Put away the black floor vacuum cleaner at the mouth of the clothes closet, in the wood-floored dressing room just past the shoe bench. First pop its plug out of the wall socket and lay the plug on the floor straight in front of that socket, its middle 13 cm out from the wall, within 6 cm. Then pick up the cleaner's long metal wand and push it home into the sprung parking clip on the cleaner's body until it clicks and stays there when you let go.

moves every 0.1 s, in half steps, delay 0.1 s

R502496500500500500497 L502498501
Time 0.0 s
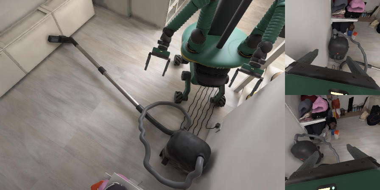C563 R525722407470555422407499536110e598628476 L649709369463562431419516557110e703629478

R515518486504492499500
R538550463512480497497
R553570447515474496500
R560574445515470496497 L500498500
R563572449516468498500
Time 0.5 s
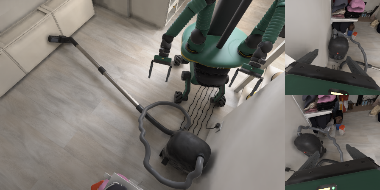C563 R533733399482562423402499522101e591629471 L649709369463562431419516557110e703629478

R566572452516468498497
R571570453514468497500
R572566452512468497497
R575564456510468499500
R578562459508468500497
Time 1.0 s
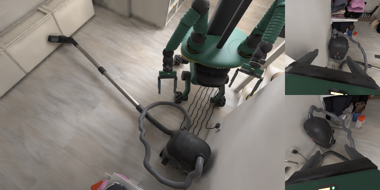C563 R551753386506572431400500491095e579635456 L649709369464562431419516557110e703629478

R581560461506468499500
R581558461506468499497
R581556463504470499500
R586554465504470499497
R587552467502470500500
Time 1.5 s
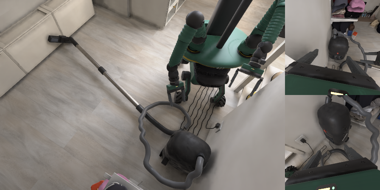C563 R574771375527575440407502462086e573645440 L649709369464562431419516557110e703629478

R589550469500470498497
R591548470500470498500
R590548471498472499500
R592546472498472499500
R592544474495474497495
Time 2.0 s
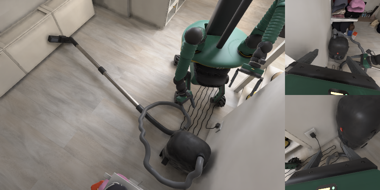C563 R598785367543575450422504438083e572658424 L649709369464562431419516557110e703629478

R595540476495476497500
R595540478495476497497
R596538480493478498500
R598536479491478496497
R598536481491480496500
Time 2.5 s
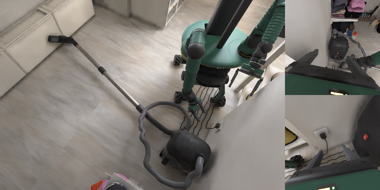C563 R624797361557571458438503421072e578672412 L649709369464562431419516557110e703629478

R599534483491480496500
R571524488493486496500
R531508494
hold
hold
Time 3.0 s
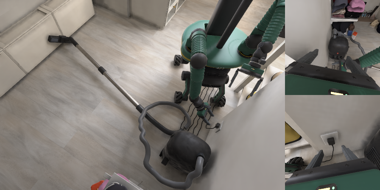C563 R642804358564567462449500414072e585684404 L649709369463562431419516557110e703629478

hold
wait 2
R498494500
hold
hold
R504500499500500500494
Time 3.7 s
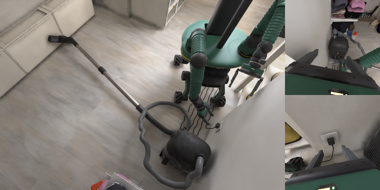C563 R642804358564567462448500414072e585684405 L649709369463562431419516557110e703629478

R527516485
R549534473500498500492
R552536470
R547526474498500500495
R537516476
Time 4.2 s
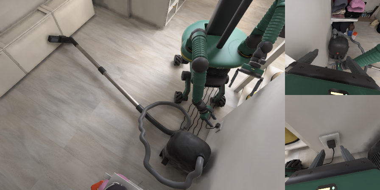C563 R650810353564567463450501414060e590691402 L649709369463562431419516557110e703629478

R529512482
R516506492
R505498497
hold
R500496500500500500460
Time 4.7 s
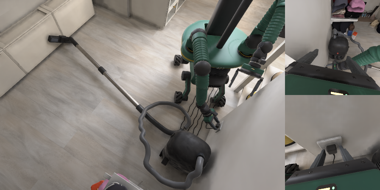C563 R656813349564567462449500414055e594696400 L649709369463562431419516557110e703629478

R500498500500500500460
R500498500500500500460
R500498500500500502463
hold
hold
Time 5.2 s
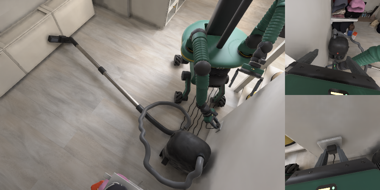C563 R656813349564567462449500414035e594696400 L649709369463562431419516557110e703629478

R491498504
R482498509
R471498516
R462496522
R453496526
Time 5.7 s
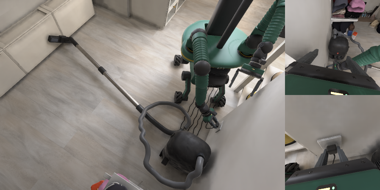C563 R654813351564567462449500414035e593696400 L649709369463562431419516557110e703629478

R459496525
R475498517
hold
hold
hold
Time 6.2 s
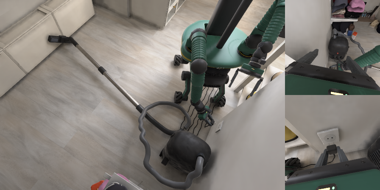C563 R647813355564567462449500414035e588694402 L649709369463562431419516557110e703629478

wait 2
R471526518507500511500
R443558535514500521500
R434572542515500525500
R440572538515500527500
R450576531515502525500
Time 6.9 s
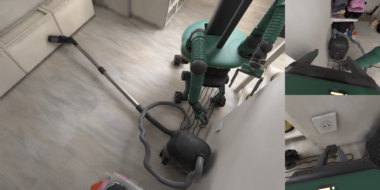C563 R637824361555577468449500414035e588696401 L649709369463562431419516557110e703629478

R461582525514502523500
R473588517514500521500
R482588511511500518500
R491580504508500515500
R496568501505500513500
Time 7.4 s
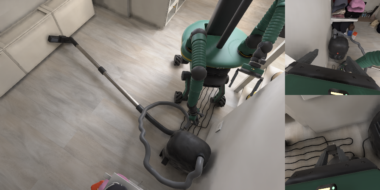C563 R628847366538590478449501414035e593710400 L649709369463562431419516557110e703629478

R502556500
R506546499501500506500
R510538499
R511534503
R506524509
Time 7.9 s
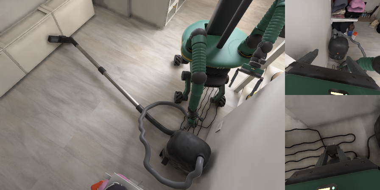C563 R628861364532593480450498414035e598723401 L649709369463562431419516557110e703629478

R501512512504502499500
R500506515
hold
R502506514
R509506510
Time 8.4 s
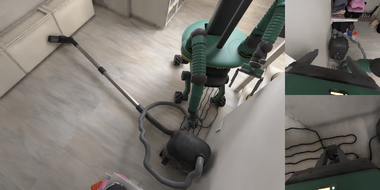C563 R629863363532592479449498414035e599726402 L649709369463562431419516557110e703629478

R516508504
R516516504
R513520503
R510516506
hold
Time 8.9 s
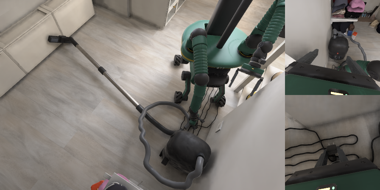C563 R631865363530593480449498414035e604728402 L649709369463562431419516557110e703629478

hold
R506500509
R504492509501500496526
R504494509
hold
